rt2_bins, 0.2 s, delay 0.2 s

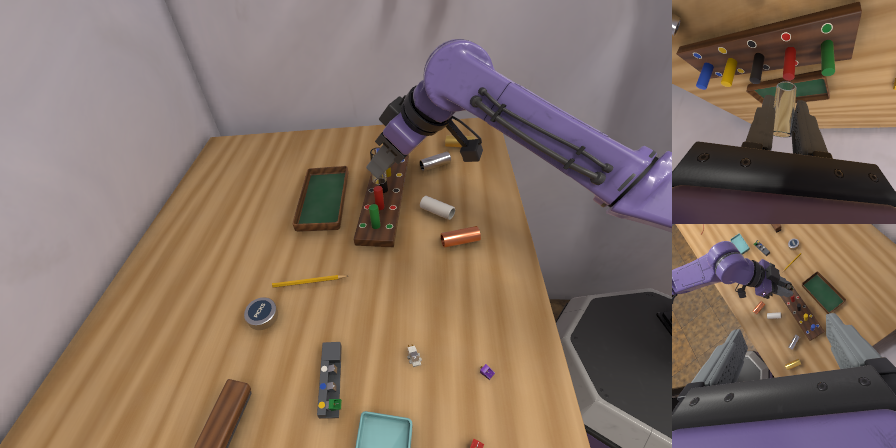R 513 -253 415, 40 55 -73, 79 -61 -2, 94. L 652 -71 121, 47 -37 -80, 64 76 3, 24. Camera 681 490 512, 9 -73 -67, -99 3 -17

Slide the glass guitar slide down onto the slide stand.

0 128 128 128 128 128 128 0 128 128 128 128 128 128 211
